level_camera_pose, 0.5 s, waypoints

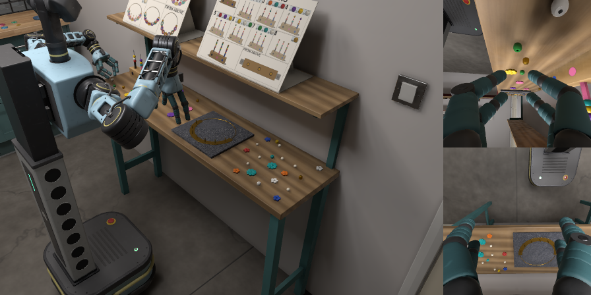R -164 635 1094, 0 100 0, -67 0 74, 112, tips 19 -66 131, 19 66 131, -19 66 131, -19 -66 131. L -561 830 1809, 58 68 -45, 61 1 79, 28, tips 19 22 131, 19 -22 131, -19 -22 131, -19 22 131. Base. Camera 1706, 0 58 81, 100 -1 0
R459659523500600500433500574112t500500500i500500500m500500500r500500500 L360707702558568455561501579028t500500500i500500500m500500500r500500500 B500500500

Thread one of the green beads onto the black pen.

L361720701566555449562500579028
